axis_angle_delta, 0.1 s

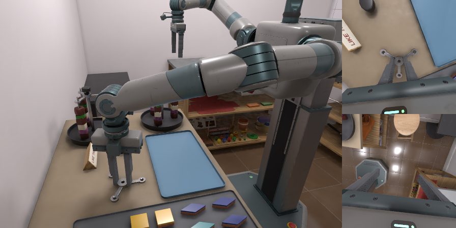R 408 -444 237, 0 0 -100, 0 -100 0, 128. L 785 303 18, 0 0 -100, -94 33 0, 29. Base. Camera 775 837 496, -23 -87 -44, -97 25 1

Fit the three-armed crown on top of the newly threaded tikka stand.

right position: 0.0 0.0 0.0
left position: -0.2 -0.4 3.4; rotation: -0.94 0.23 0.25 0.1; gripper: 2.3
base: 0.0 0.0 0.0
